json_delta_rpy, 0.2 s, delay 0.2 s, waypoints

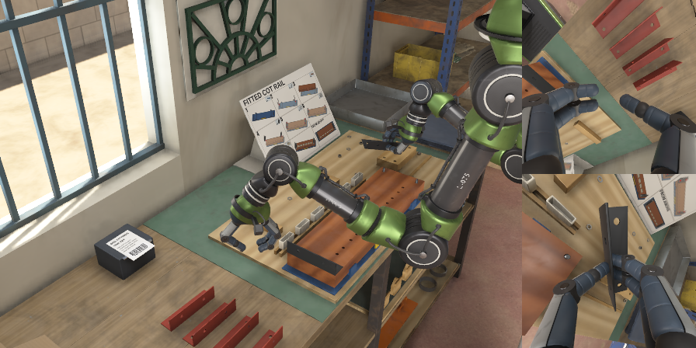R 508 -287 144, 61 -18 -77, 56 -59 58, 0, tips 0 -7 144, 12 7 146, -12 7 146. L 501 432 194, 0 0 -100, 67 74 0, 26, tips 0 22 129, 12 -21 130, -12 -21 130. Base. Camera -137 1187 1033, 53 -66 -54, -79 -62 -2

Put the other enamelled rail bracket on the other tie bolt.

{"right": {"position": {"x": -12.5, "y": 3.0, "z": 0.0}, "rotation": {"roll": -19.1, "pitch": 6.5, "yaw": 31.4}, "grip": 0.01, "thumb": {"thumb_x": 0.0, "thumb_y": 21.4, "thumb_z": -12.4}, "index": {"index_x": 0.0, "index_y": -20.0, "index_z": -10.1}, "middle": {"middle_x": 0.0, "middle_y": -20.0, "middle_z": -10.0}}, "left": {"position": {"x": -0.2, "y": 0.3, "z": -0.1}, "thumb": {"thumb_x": 0.0, "thumb_y": 0.2, "thumb_z": 0.1}, "index": {"index_x": 0.0, "index_y": -0.2, "index_z": 0.1}, "middle": {"middle_x": 0.0, "middle_y": -0.3, "middle_z": 0.1}}, "base": {"forward": -0.1, "left": 0.0, "turn_left": 0.0}}
